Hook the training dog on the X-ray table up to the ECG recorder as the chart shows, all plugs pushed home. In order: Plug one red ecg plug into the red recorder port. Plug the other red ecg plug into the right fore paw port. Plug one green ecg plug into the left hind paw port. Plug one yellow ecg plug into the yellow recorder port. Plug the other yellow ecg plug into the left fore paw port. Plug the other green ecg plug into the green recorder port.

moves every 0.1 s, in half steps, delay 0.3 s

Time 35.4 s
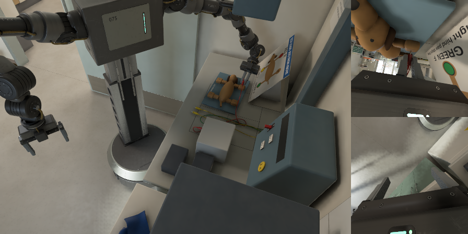C549 R387686379500600500586500552110e343583408 L608743535459558430586500450011e583652583

L500514500
L500524500
L500528502500500500500
L498528502
hold
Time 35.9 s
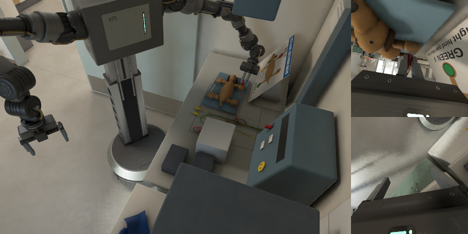C549 R387686379500600500586500552110e343583408 L608744535459558430586500450011e583653583

hold
hold
hold
L500506500
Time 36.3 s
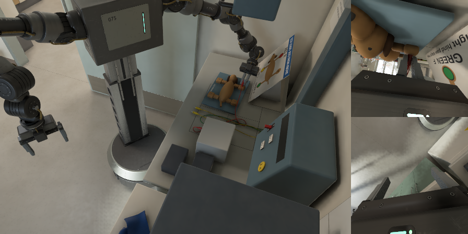C549 R386687379500600500586500552110e343583408 L608746535459557429586499450011e581658582

L500496500
L500494500
hold
hold
hold
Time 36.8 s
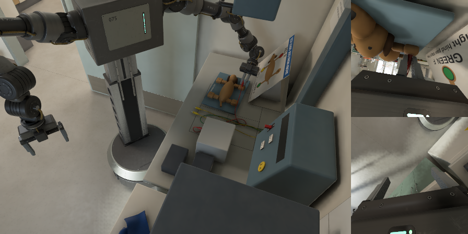C549 R387687379500600500586500552110e343583408 L608746535459558430586500450011e582656582

L498494502500500500521
hold
hold
hold
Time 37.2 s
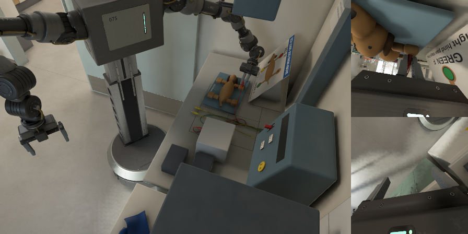C549 R387686379500600500586500552110e343583408 L608746535459559430586500450011e582655582

hold
hold
hold
hold
